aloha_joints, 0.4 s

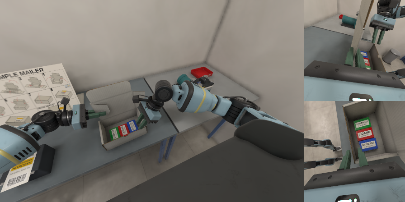R joints 76 40 -59 112 81 -74 148, 448 -81 884, -1 55 -84, 100 4 1, 22. L joints 86 39 -78 78 -31 48 -91, 566 70 912, 4 -97 -25, -100 -4 0, 8. Torso joints 424. Base. Camera 178 -31 1332, 63 -27 -73, -39 -92 0
[1.505, 0.673, -1.354, 1.358, -0.538, 0.840, -1.589, 0.07, 1.333, 0.696, -1.037, 1.950, 1.416, -1.299, 2.590, 0.20, 0.424, 0.000, 0.000, 0.000]

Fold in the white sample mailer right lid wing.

[1.506, 0.674, -1.356, 1.359, -0.541, 0.836, -1.586, 0.05, 1.182, 0.876, -0.799, 1.782, 1.841, -1.206, 2.121, 0.08, 0.424, 0.000, 0.000, 0.000]
